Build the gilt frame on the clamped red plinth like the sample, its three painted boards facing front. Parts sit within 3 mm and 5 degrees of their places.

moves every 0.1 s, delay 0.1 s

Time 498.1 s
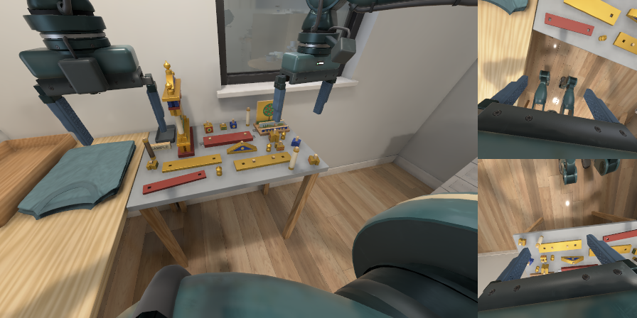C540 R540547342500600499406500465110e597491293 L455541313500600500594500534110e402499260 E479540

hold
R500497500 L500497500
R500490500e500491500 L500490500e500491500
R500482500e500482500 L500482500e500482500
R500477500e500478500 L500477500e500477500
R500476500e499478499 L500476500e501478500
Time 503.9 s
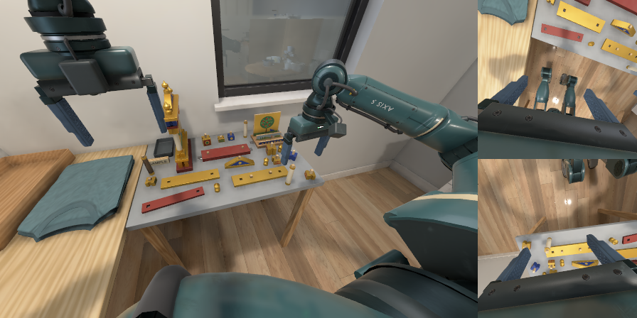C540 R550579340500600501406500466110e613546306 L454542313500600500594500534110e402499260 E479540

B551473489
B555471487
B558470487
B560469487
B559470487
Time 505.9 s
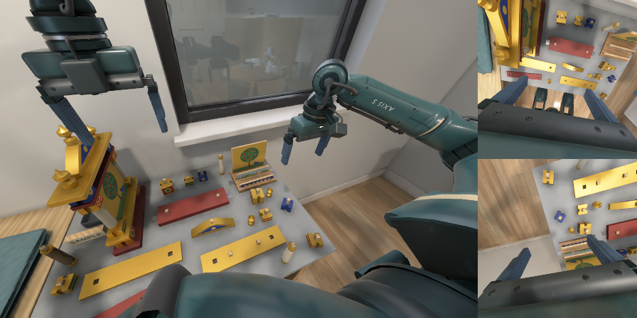C540 R553579339500600500405500468110e615546302 L457541314500600500595500532110e403498263 E481541

E574519
E576520
E556514
hold
hold
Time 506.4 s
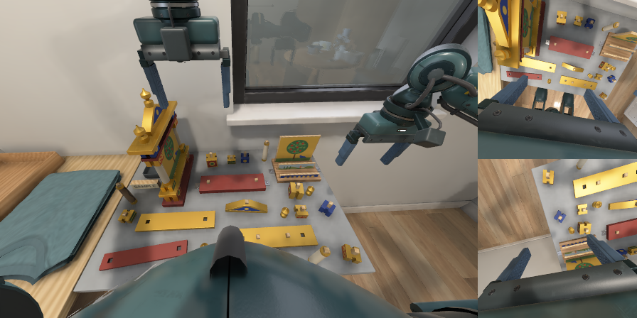C545 R585578318500600500400500500110e632545263 L486540325500600499600500500110e418497293 E499546

hold
hold
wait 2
R491503505501500500500 L493504494
R481506510502499500460 L485508488
R469510516504499500460 L476513482
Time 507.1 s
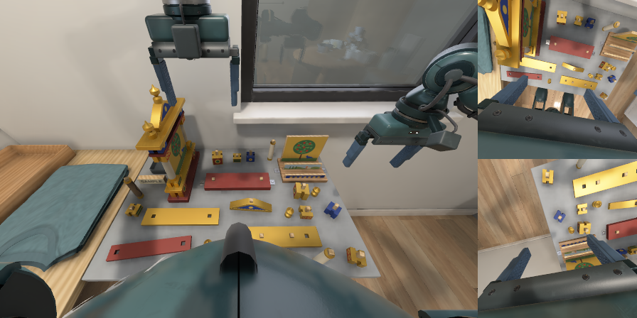C545 R583578318500600502400500501110e631546265 L485541324500600500600500498110e415498293 E500546

R461513521505499500460 L471517476
R455515524506499500464 L466520472
R454514525506499500500 L463520473e461513477
R453515525507499500500 L461522474e461516474
R453515525507499500500 L460523477e462520473
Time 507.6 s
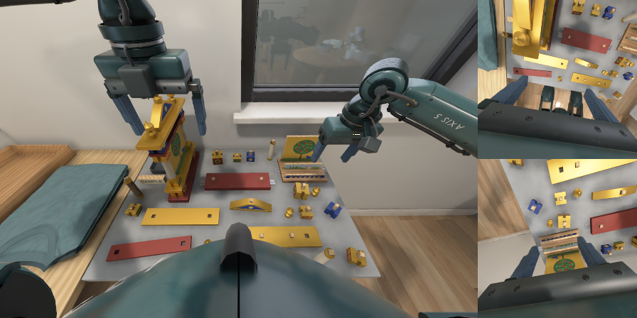C545 R561586331500599511400500499066e619551284 L468551311500600500600500498110e395505283 E500546

R453515525507499500500 L459523481
R453515525506499500500 L457524485
R453515525506498501500 L456525488
R453515525507498501500 L456525492
R453516525507499500500 L456524497
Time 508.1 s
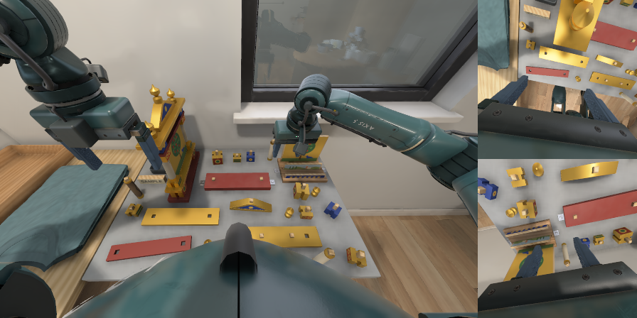C545 R536594344499597523400500497061e600556300 L444564303501600500600499498110e376521266 E500546

R453516525507499500500 L457524500
R453515525507499501500 L463521502
R453515526507499501500 L469517502
R454514526506498501500 L478512502
R454514526506498501500 L485508502
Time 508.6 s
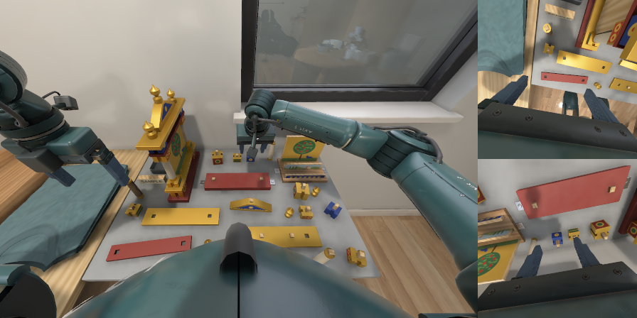C545 R510602358498594534400500495061e577559309 L424575303501600500600499498110e369534252 E500546

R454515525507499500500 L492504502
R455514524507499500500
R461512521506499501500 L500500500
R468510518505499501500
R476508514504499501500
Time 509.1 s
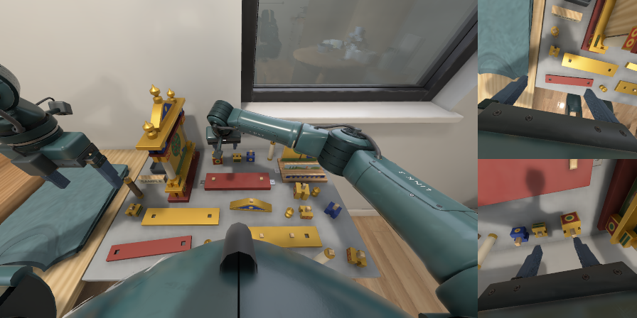C545 R487610371497590544400500493061e552560310 L421577304500600500600500499110e369535251 E500546

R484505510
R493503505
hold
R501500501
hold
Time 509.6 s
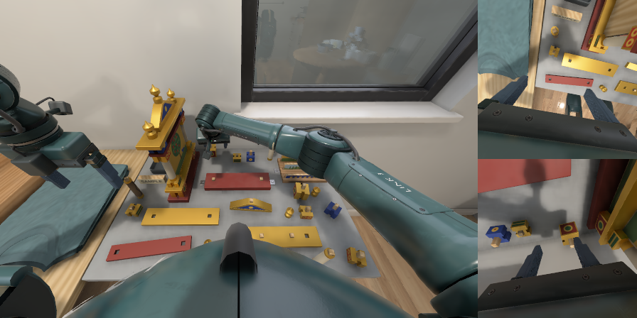C545 R481612374496589546400500492061e547560309 L421577304500600500600500498110e369535251 E500546

hold
hold
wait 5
R506500497499504500500
R513500493498508500500
R521500489497512500500
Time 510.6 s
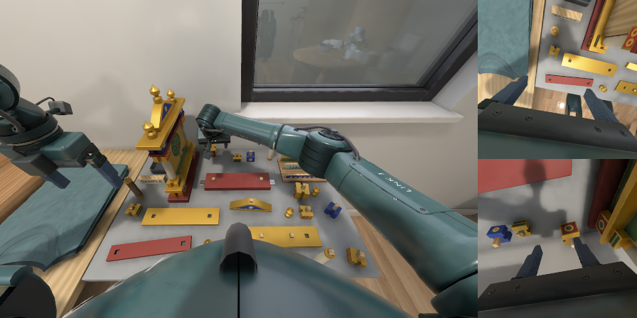C545 R483611373498589546400500496061e549560310 L421577304500600500600500498110e369535251 E500546

R525501487496516500500e516506500
R527501486496518500500
R528501485495518501500
R528501484495518501500
R528501484495517501500
